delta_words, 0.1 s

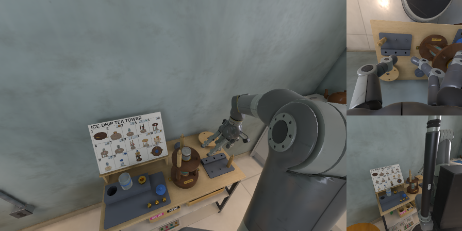R 293 554 467, -6 100 -2, -94 -6 -33, 34, tips 0 -30 175, 30 125 157, 0 28 178, -30 124 157. Base. Camera 811, 0 58 81, 100 0 0

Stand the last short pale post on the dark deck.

R right 44 down 25 away 13 tipaway 0 close 1t500500500i500500500m500500500r500500500 B500500500
